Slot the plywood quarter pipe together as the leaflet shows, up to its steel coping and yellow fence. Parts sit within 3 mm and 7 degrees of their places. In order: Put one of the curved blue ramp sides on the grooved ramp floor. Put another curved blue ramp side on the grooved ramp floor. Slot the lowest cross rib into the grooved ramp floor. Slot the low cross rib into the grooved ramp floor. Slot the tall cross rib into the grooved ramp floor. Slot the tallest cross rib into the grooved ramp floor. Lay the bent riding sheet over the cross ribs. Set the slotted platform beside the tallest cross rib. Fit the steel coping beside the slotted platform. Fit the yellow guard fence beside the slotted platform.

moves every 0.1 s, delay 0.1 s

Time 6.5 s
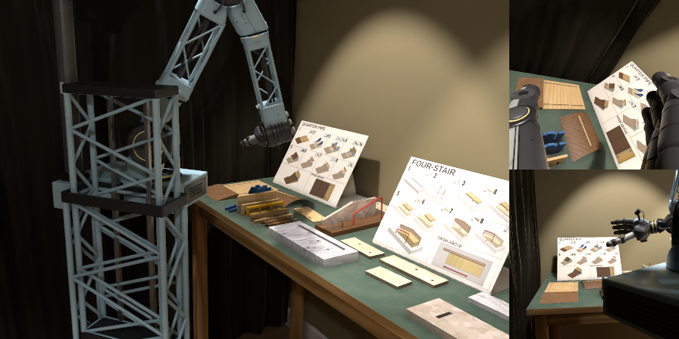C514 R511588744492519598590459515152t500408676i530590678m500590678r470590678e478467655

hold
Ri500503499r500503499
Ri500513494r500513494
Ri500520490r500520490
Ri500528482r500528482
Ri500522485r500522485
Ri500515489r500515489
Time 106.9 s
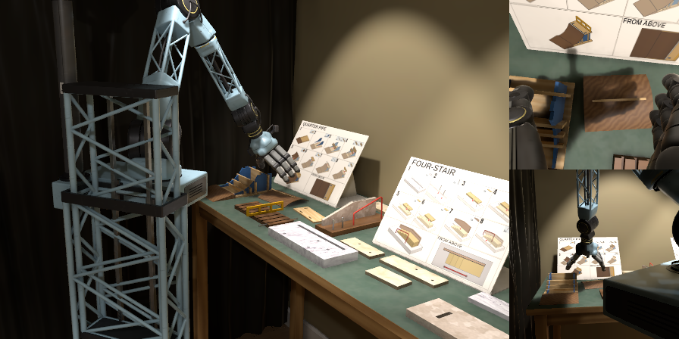C514 R522634788545584531557499418152t500401672i530601672m500600672r470600672e434480732

R517513473502498497500t500499499i500499500m500501500r500501500e501513517
R511519483501498497500t500501501i500499500m500499500r500500499e499520524
R505523492501499497500t500498499i500501500m500499500r500501500e497525529
R501524497501499497500e495526529
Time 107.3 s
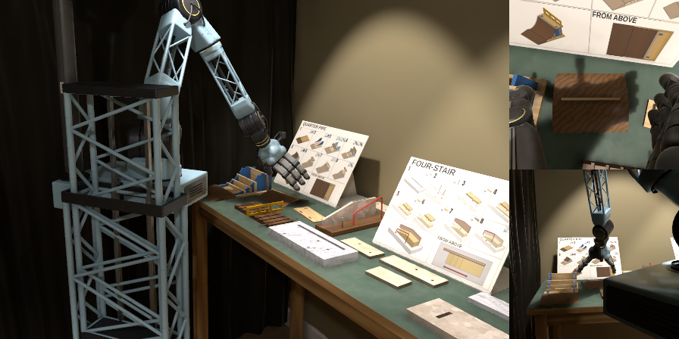C514 R529639776548581535560499420152t500401672i530598673m500600673r470599673e435485738

R500519500501499498500e496521523
R500512500e497514514
Rr500499500e498507506
hold
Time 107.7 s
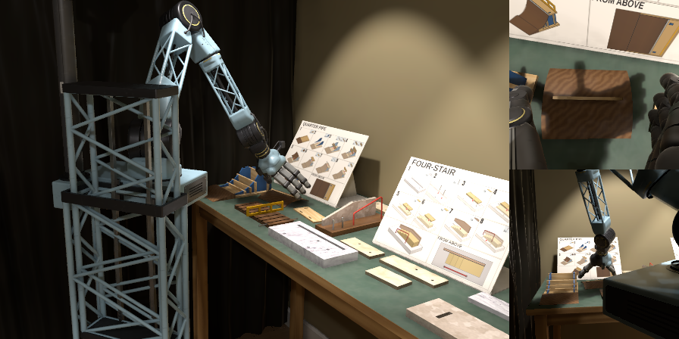C514 R529647776549579537561498421152t500400671i530599673m500599673r470599673e434493747

R500500500
hold
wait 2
R495500502501499500500
R490500504
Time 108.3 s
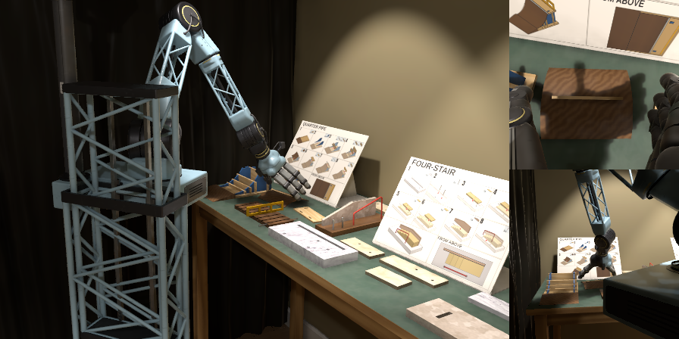C514 R529647775549579537561498421152t500400671i530599673m500599673r470598673e434494747

R492500503501499501500
hold
hold
hold
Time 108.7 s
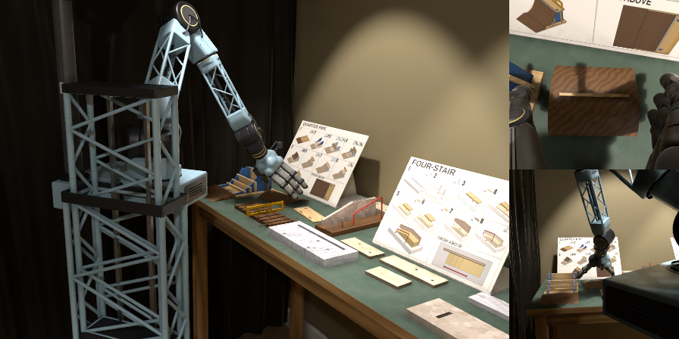C514 R527647777548579538562500422152t500400671i530599673m500599673r470598673e433493747

hold
R500500500
hold
Rt500501501i500504498m500499501r500505498
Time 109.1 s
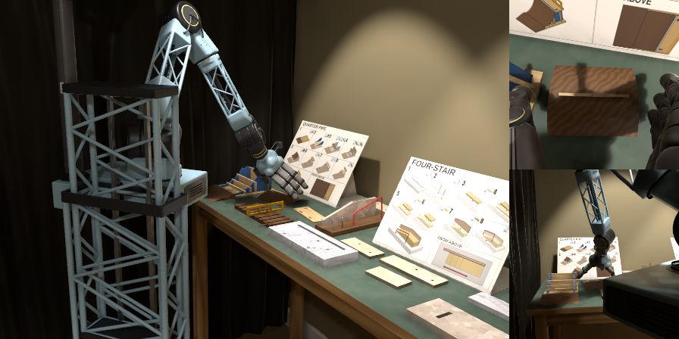C514 R527647777548579538562500422152t500400671i530599673m500599673r470598673e433493747

Rt500503502i500512494m500496502r500511495
Rt500506504i500519489m500493504r500519489
Rt500507504i500521486m500493504r500521486
Rr500516488
Ri500508493
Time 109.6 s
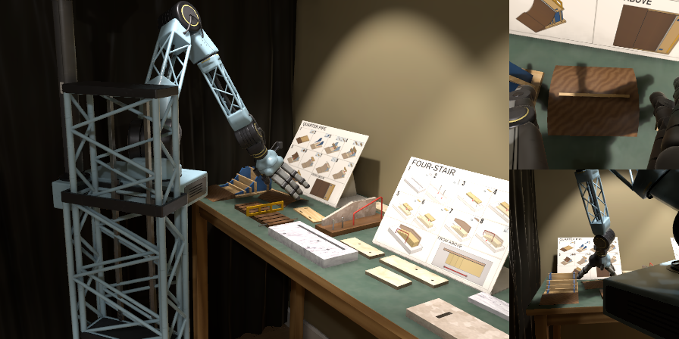C514 R527647777548579538562500422152t500404674i530617664m500593676r470616664e433493747

hold
hold
R500503500498500501500
R500507500497500503500
